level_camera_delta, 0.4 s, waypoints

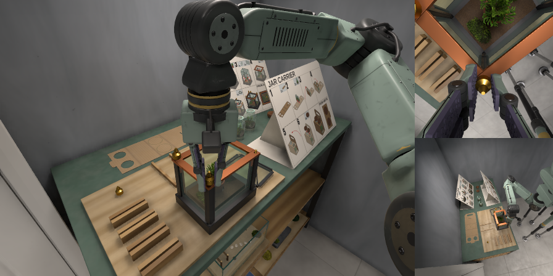R 1 267 287, 0 100 0, 100 0 2, 17. Base. Camera 444, -1 53 85, 100 1 0

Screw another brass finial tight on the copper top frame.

R500502499500591500483 B500500500
